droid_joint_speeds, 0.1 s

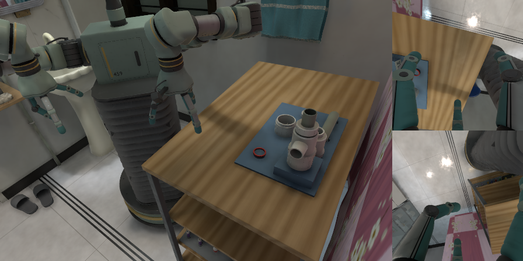R joints 106 41 -76 114 -120 136 116, 412 -184 1008, 0 0 -100, 0 100 0, 126, tips 0 -2 143, 96 55 128, -87 50 136. L joints 112 38 -93 98 -113 122 -71, 487 193 997, 0 0 -100, 0 -100 0, 142, tips 0 82 147, 71 -41 147, -71 -41 147. Torso joints 245. Base. Camera 1066 216 1399, -78 2 -63, 11 99 -10

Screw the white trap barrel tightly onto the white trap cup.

[-0.42, 0.66, 0.36, 0.16, 0.31, -0.32, -0.20, 0.11, 0.000, 0.000, 0.000, 0.000, 0.000, 0.000, 0.000, 0.000, 0.000, 0.15, 0.32, -0.06, 0.17, 0.01, 0.11, -0.03, 0.01, 0.000, -0.050, 0.000, -0.045, 0.025, 0.000, 0.045, 0.025, 0.000, 0.000, 0.000, 0.000, 0.00]
